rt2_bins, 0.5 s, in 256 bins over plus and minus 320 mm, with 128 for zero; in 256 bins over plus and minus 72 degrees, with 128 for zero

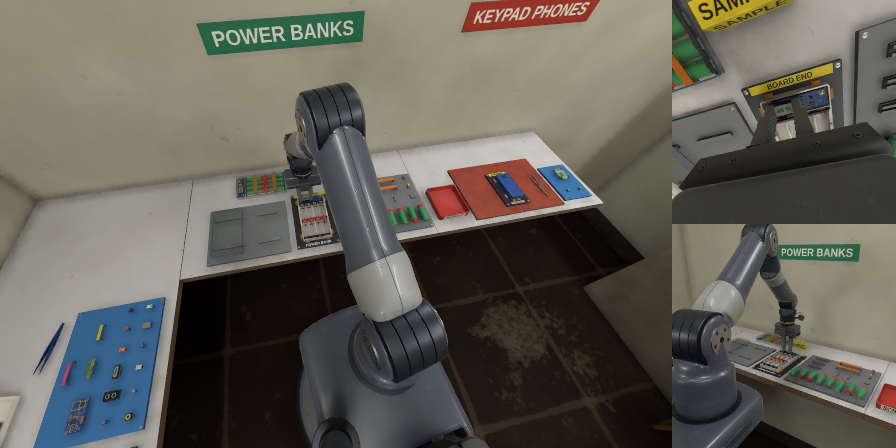R 605 50 816, -1 1 -100, -11 -99 -1, 25. Base. Camera 9 132 1525, 53 -17 -83, -31 -95 0

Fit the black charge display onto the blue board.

0 128 128 129 128 128 128 216 128 128 128
